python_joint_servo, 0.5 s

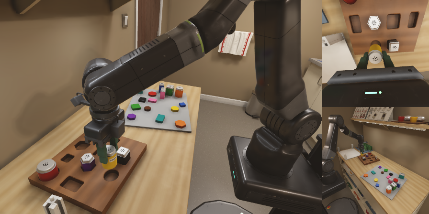R joints -28 43 77 0 61 35, 572 199 125, 0 0 -100, -13 -99 0, 40. Torso joints 499. Camera 384 537 497, 13 -86 -50, -98 -20 8
arm.servo_j([-0.487, 0.746, 1.336, 0.006, 1.060, 0.616])
arm.gripper.move(0.040)
torso.move(0.499)

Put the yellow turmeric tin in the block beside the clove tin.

arm.servo_j([-0.486, 0.782, 1.357, 0.007, 1.003, 0.615])
arm.gripper.move(0.030)
